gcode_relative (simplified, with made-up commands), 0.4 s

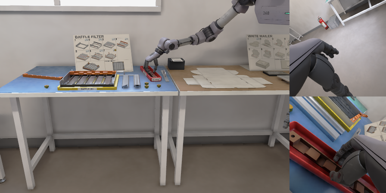R 461 -627 812, 0 -1 -100, 95 -31 0, 25, tips 16 26 123, 22 68 126, 5 65 124, -13 67 122, -31 62 110. L 594 425 885, 0 0 -100, -100 0 0, 96, tips 15 12 123, 26 -105 124, 5 -106 125, -16 -106 122, -40 -102 103. Base. Camera 1395 740 1225, -51 -79 -34, -84 54 1

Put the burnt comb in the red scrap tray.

T1 G91 G1 X5.1 Y4.3 Z34.6 A0.1 B0.0 C4.5 S32.3
T1 M100 (thumb) -0.6 2.0 0.5
T1 M100 (middle) 0.0 -2.3 0.0
T1 M100 (ring) -0.2 1.8 -0.5
T1 M100 (little) -0.3 2.5 0.0
